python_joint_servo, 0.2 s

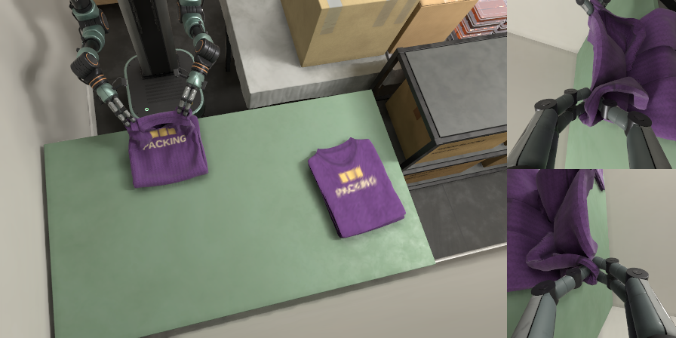R joints -2 -7 122 27 -60 -22, 569 -111 139, 82 45 -37, 41 1 91, 3, tips 0 -10 144, 12 9 145, -12 11 146. L joints -1 -9 119 34 -62 -27, 565 79 137, 76 -55 -34, -41 -1 -91, 3, tips 0 10 144, 12 -9 145, -12 -10 146. Torso joints 666. Base. Camera 1227 83 1364, -30 15 -94, 23 97 8
right.servo_j([-0.039, -0.127, 2.131, 0.479, -1.052, -0.388])
right.gripper.move(0.003)
right.move_thumb(0.000, -0.010, 0.144)
right.move_index(0.012, 0.009, 0.145)
right.move_middle(-0.012, 0.011, 0.146)
left.servo_j([-0.026, -0.163, 2.084, 0.588, -1.075, -0.473])
left.gripper.move(0.003)
left.move_thumb(0.000, 0.010, 0.144)
left.move_index(0.012, -0.009, 0.145)
left.move_middle(-0.012, -0.010, 0.146)
torso.move(0.666)
base.move(0.000, 0.000, 0.000)

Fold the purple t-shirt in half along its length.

right.servo_j([-0.106, -0.124, 2.114, 0.534, -0.947, -0.469])
right.gripper.move(0.000)
right.move_thumb(0.000, -0.008, 0.143)
right.move_index(0.012, 0.008, 0.144)
right.move_middle(-0.012, 0.008, 0.144)
left.servo_j([-0.089, -0.152, 2.063, 0.660, -0.973, -0.569])
left.gripper.move(0.000)
left.move_thumb(0.000, 0.008, 0.143)
left.move_index(0.012, -0.008, 0.145)
left.move_middle(-0.012, -0.008, 0.145)
